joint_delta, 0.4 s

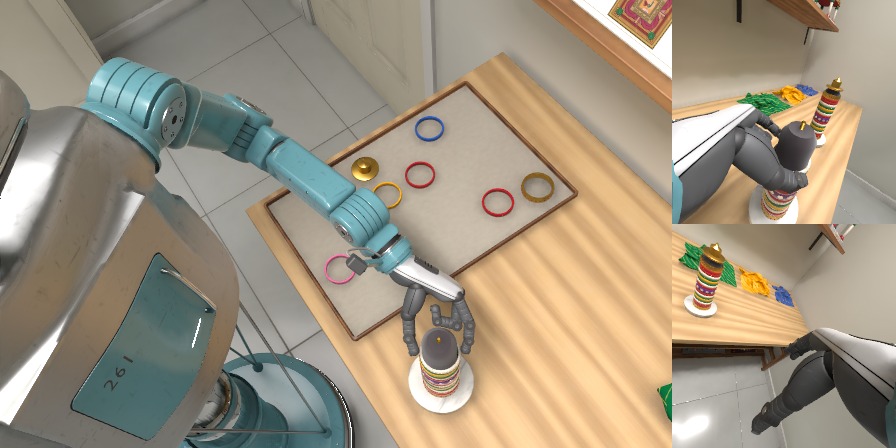R joints 42 48 -26 103 49 -81 20, 526 -316 306, 0 0 -100, 99 15 0, 96, tips 15 -12 123, 21 106 124, 4 106 125. L joints -8 32 -12 118 30 -37 64, 434 180 186, 30 -74 -60, -93 -37 0, 39, tips 16 -9 125, 15 -83 125, 7 -44 65. Torso joints 437. Base. Camera 536 -84 1119, -31 38 -87, 91 38 -15

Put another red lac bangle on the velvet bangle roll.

L500500500500500500500508t500506500i500495500m500500507
